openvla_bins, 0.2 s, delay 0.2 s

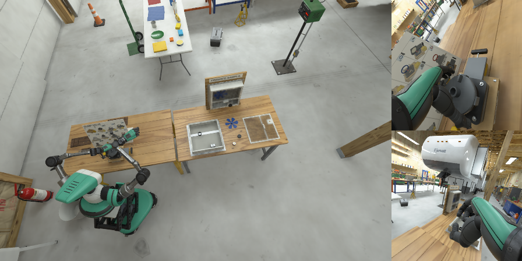R -511 -3 1533, 29 -26 92, 75 -53 -39, 8, tips 18 31 106, 18 64 108, 6 44 74, -9 41 66, -21 39 60. L -847 211 1795, 2 45 90, -58 73 -35, 96, tips 14 23 117, 21 -115 119, 4 -115 120, -12 -114 117, -28 -110 99. Base. Camera 1757, -7 -45 -89

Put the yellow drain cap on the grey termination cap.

128 128 128 128 128 128 22 128 128 128 128 128 128 128 128 128 128 128 128 128 128 128 128 126 125 128 128 128 255 127 129 128 128 128 128 128 127 127 128 127 127 128 127 128 128 128 128
